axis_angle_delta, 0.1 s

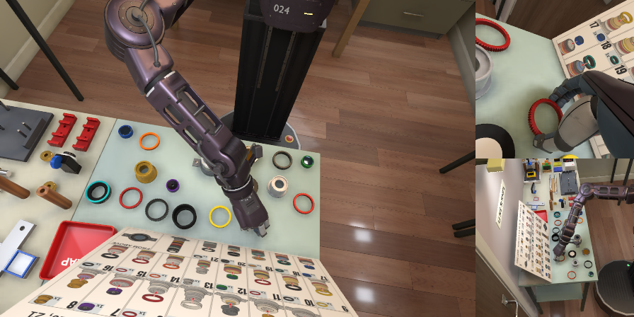R 549 -14 13, 0 0 -100, 71 71 0, 47, tips 13 9 105, 20 69 106, 5 68 105, -8 34 52, -18 33 48. Base. Camera 712 -69 621, -46 0 -89, -16 98 8

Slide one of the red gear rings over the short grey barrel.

position: -0.2 -0.3 1.2; gripper: 3.2; thumb: 0.1 1.5 -0.2; index: -0.1 -0.9 -0.1; middle: 0.0 -1.0 -0.2; ring: 0.0 0.0 -0.2; little: 0.1 0.0 -0.1
base: 0.0 0.0 0.0
